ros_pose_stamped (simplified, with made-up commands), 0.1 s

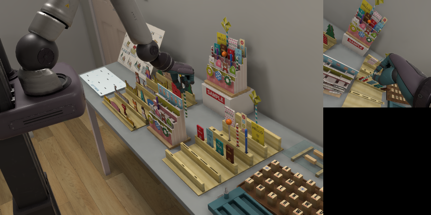R 525 81 272, 7 1 -100, 99 9 7, 0, tips 15 37 125, 16 55 126, 6 44 68, -10 41 61, -21 41 55. Base. Camera 81 -1037 917, 25 82 -51, 92 -36 -13
pose: {position: {x: 0.5251, y: 0.0806, z: 0.2716}, orientation: {x: 0.675, y: 0.737, z: 0.030, w: 0.023}}
gripper: {position: 0.0000}
thumb: {thumb_x: 0.0150, thumb_y: 0.0372, thumb_z: 0.1249}
index: {index_x: 0.0161, index_y: 0.0548, index_z: 0.1263}
middle: {middle_x: 0.0064, middle_y: 0.0441, middle_z: 0.0681}
ring: {ring_x: -0.0099, ring_y: 0.0409, ring_z: 0.0605}
little: {little_x: -0.0212, little_y: 0.0406, little_z: 0.0546}
base: {forward: 0.0000, left: 0.0000, turn_left: 0.000}

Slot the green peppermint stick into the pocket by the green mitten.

pose: {position: {x: 0.4898, y: 0.1102, z: 0.2800}, orientation: {x: 0.675, y: 0.737, z: 0.021, w: 0.021}}
thumb: {thumb_x: 0.0160, thumb_y: 0.0451, thumb_z: 0.1229}
index: {index_x: 0.0171, index_y: 0.0467, index_z: 0.1243}
middle: {middle_x: 0.0064, middle_y: 0.0441, middle_z: 0.0671}
ring: {ring_x: -0.0099, ring_y: 0.0419, ring_z: 0.0595}
little: {little_x: -0.0212, little_y: 0.0406, little_z: 0.0536}
base: {forward: 0.0001, left: 0.0000, turn_left: 0.000}
